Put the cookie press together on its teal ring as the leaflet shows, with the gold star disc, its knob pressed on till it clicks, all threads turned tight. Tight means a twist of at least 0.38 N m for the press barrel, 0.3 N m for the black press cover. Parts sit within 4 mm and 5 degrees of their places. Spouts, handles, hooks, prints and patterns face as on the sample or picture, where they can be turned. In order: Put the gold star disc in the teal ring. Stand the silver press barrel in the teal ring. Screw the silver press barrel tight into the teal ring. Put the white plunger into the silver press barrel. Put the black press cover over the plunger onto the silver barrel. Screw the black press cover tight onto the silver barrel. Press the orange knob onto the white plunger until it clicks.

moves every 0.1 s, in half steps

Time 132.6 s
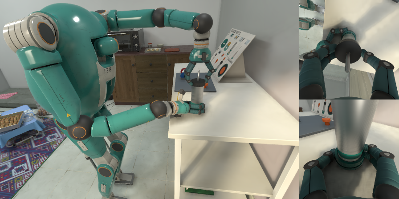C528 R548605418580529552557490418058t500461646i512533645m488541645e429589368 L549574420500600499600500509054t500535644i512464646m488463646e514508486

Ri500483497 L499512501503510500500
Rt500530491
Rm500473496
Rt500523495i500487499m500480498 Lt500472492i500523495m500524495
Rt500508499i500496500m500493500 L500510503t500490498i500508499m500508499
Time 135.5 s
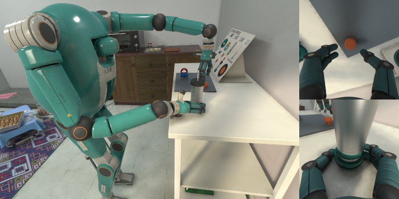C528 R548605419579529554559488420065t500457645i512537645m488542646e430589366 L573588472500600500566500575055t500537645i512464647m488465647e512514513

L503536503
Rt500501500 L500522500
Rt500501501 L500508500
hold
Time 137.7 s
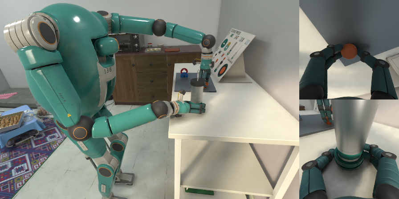C528 R548605419579529554559488420065t500457645i512537645m488542646e430589366 L574600473500600500566500575032t500526645i512477647m488477647e512521510

Lt500464482i500527489m500527489
hold
Rt500501501i500500501 Li500528489m500528489
hold
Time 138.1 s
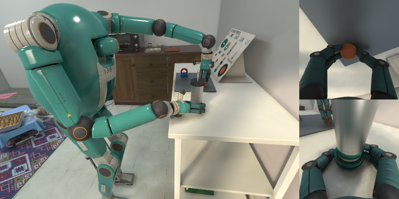C528 R548605419579529554559488420065t500457645i512537646m488542646e430589366 L574600473500600500566500575029t500524644i512477646m488477646e512521510

hold
L499482499e503482503
L499460499
Rm500498501 L497436494
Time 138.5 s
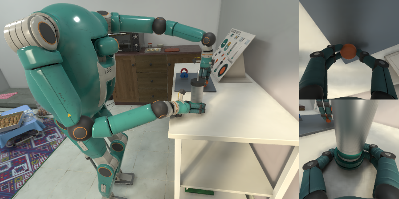C528 R548605419579529554559488420065t500457646i512537646m488542646e430589366 L574595473501600500566499575029t500523644i512477646m488477646e512518511

Ri500500499 L492426485
Rt500501499 L484418468
Rm500498500 L477416454
L470418441e503452486
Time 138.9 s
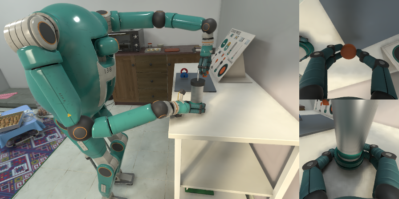C528 R548605419579529554559488420065t500457646i512537646m488542646e430589366 L570578466501600500566499575029t500523644i512477646m488477646e513509513

L468424435
Rm500498499 L465430429
L462438423
L460446417
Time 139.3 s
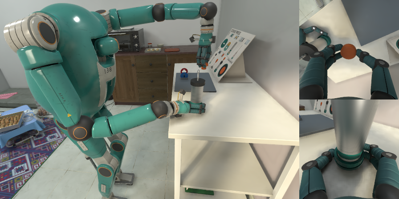C528 R548605419579529554559488420065t500457645i512537645m488541646e430589366 L563562451501600500566499576029t500523644i512477646m488477646e513500507

L457452415
L456456413500500503500e500472443
Rt500502500 L457462415e497472438
L461466419
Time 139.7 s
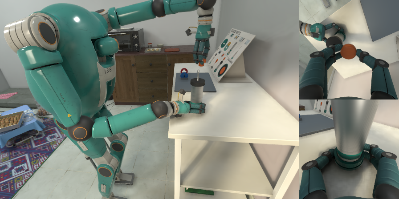C528 R548605419579529554559488420065t500457645i512537645m488541646e430589366 L554553431500600501565500576029t500523644i512477646m488477646e513495494

Rm500499500 L465470429
L475488452
L489504473
L496508490
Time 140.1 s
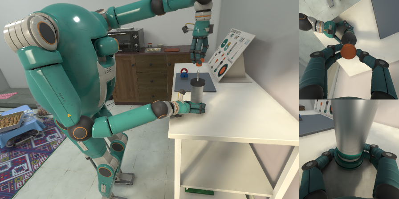C528 R548605419579529554559488420065t500457645i512537645m488542646e430589366 L548549420500600500566500576029t500523644i512477646m488477646e512493485

Rt500501501
L500500500
hold
hold
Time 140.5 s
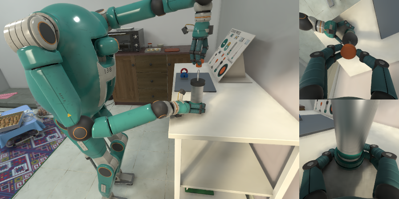C528 R548605419579529554559488420065t500457646i512537645m488542646e430589366 L548550420500600500566500576029t500523644i512477646m488477646e512494485

hold
L501510504
Rt500501499 L504518507
L503520506
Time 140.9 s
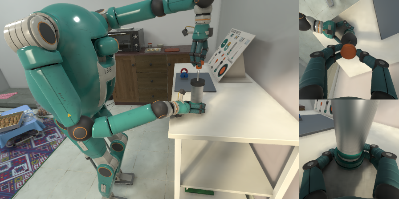C528 R548605419579529554559488420065t500457646i512537645m488542646e430589366 L548552421500600500565500576029t500523644i512477646m488477646e513495486

L501516501
Rm500498500 L500516500
L500514500
L500508500
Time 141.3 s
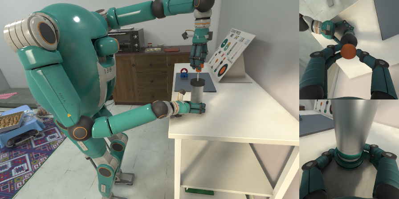C528 R548605419579529554559488420065t500457645i512537645m488542646e430589366 L548555421500600500566500576029t500523644i512477646m488477646e513497486

hold
hold
L500508500
L500516500
L500520500
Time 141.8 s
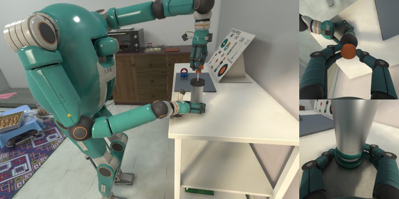C528 R548605419579529554559488420065t500457645i512537645m488542646e430589366 L548557421500600500566500575029t500523644i512477646m488477646e513498487

Rt500502500 L500520500t500468484i500529488m500528488
L501528501
L501532501
L501532501t500467484i500527489m500527489
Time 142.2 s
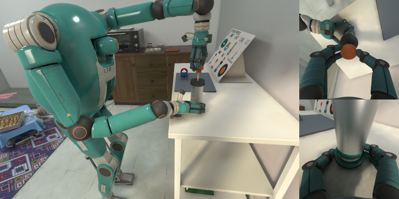C528 R547605419579529554559488420065t500458645i512537645m488542646e430589366 L548558420500600499566500575029t500524644i512478646m488478646e513498487

hold
Rt500501500
hold
Rt500497501i500504501m500501500
Rt500487501i500517501m500510501 L501524501
Rt500483500i500522501m500514501 L501516501t500474489i500521493m500521493
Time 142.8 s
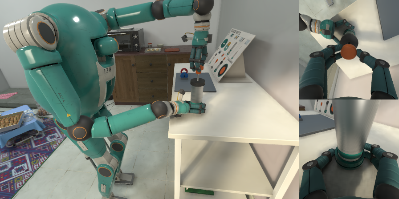C528 R547605419579529554559489420075t500454646i512546647m488547646e430589366 L548558420500600500566500575029t500524644i512478646m488478646e513499487

Rt500482499i500515500m500515500 L501508501t500491497i500507498m500507498
Rt500485498i500505500m500507500 L501502501t500501500i500499500m500499500e499492501
Rt500488498m500501500 L501500501t500502500i500498500m500498500
R497502500m500498500 Lt500503500i500497500m500497500
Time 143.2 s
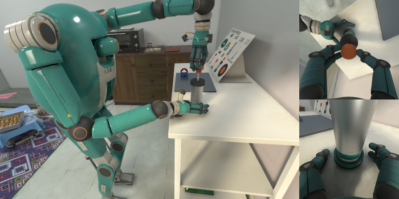C528 R548605419579529555559489420099t500440645i512556647m488556647e430589366 L548557420500600500566500575034t500526644i512475646m488476646e513497486

R488496492i500499500 Lt500503500i500496500m500496500
R473490482t500497499 L500498500t500513500i500487500m500486500
R460480471t500500499 L500482500t500511501
R452476465t500506501 L498460504t500508501m500491500
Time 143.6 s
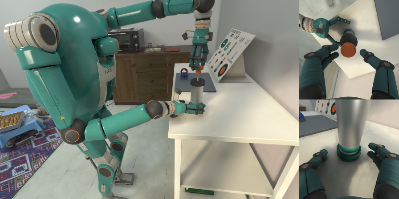C528 R541602414579529554559488420101t500437644i512555647m488555646e425590364 L548554421500600500566500575055t500537645i512465646m488464646e513497486

R449474465t500507501 L492446518t500503501
R451476467t500507501 L483444537i500499501
R460482474 L474460567500502500500
R473488482 L466482588e494480600
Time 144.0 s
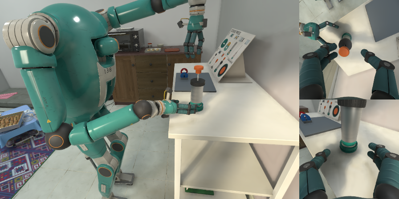C528 R531597408579529554559488420094t500444645i512555647m488555646e414590358 L544544431501600500566500575059t500539645i512462647m488463646e513491496

R486496491 L463494590
L469494579
R500502500 L477498558
L484498539
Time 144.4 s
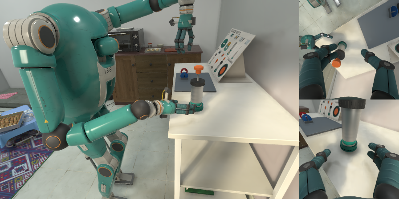C528 R530596407579529554559488420094t500444645i512555647m488555646e413590357 L538543447500600500566500575059t500539645i512463647m488463646e510489515

L491500519
hold
hold
hold
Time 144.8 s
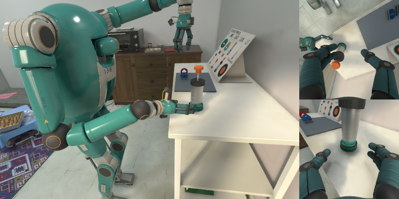C528 R530596407579529554559488420094t500444645i512555647m488555646e413590357 L537543448500600500566500575059t500539645i512463647m488463646e509489518

hold
hold
hold
hold
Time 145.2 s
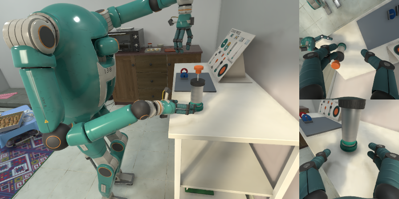C528 R530596407579529554559488420094t500444645i512555647m488555646e413590357 L537543448500600500566500575059t500539645i512463647m488463646e509488518

hold
hold
hold
hold
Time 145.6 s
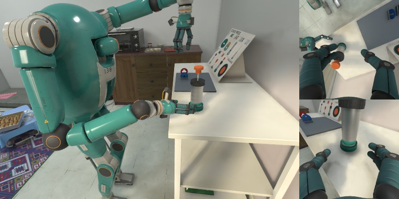C528 R530596407579529554559488420094t500444645i512555647m488555646e413590357 L537543448500600500566500575059t500539645i512463647m488463646e509488518

done
